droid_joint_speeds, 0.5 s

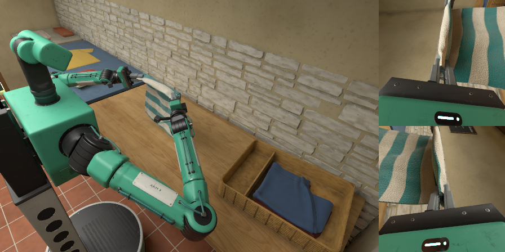R joints 46 65 -47 132 57 -5 99, 530 -132 368, 54 83 14, -25 0 97, 9. L joints 47 64 -48 132 49 -6 107, 527 125 369, 53 -83 14, 25 0 -97, 9. Torso joints 617. Base. Camera -72 -829 915, 56 55 -62, 72 -70 4

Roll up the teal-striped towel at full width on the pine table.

[-0.09, -0.05, -0.02, -0.08, -0.31, 0.42, -0.32, 0.95, -0.17, -0.09, 0.09, -0.08, -0.33, 0.38, -0.34, 1.00, 0.000, 0.000, 0.000, 0.000]
